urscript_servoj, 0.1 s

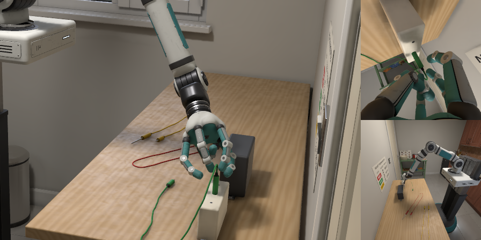R joints 10 59 92 -106 39 145, 711 -272 133, 41 -70 -59, 30 -51 81, 30, tips 0 28 100, 33 -11 146, 12 16 147, -13 16 147, -33 -11 146. Torso joints 857. Camera 904 -1525 658, -21 93 -31, 97 24 6
servoj([0.1779, 1.0214, 1.6066, -1.8475, 0.6879, 2.5230])
rq_move(206)
set_thumb([0.000, 0.028, 0.100])
set_index([0.033, -0.011, 0.146])
set_middle([0.012, 0.016, 0.147])
set_ring([-0.013, 0.016, 0.147])
set_little([-0.033, -0.011, 0.146])
set_torso([0.857])

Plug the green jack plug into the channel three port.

servoj([0.1652, 0.9887, 1.6066, -1.6743, 0.6586, 2.3950])
rq_move(207)
set_index([0.034, -0.011, 0.147])
set_ring([-0.012, 0.016, 0.147])
set_little([-0.033, -0.011, 0.147])
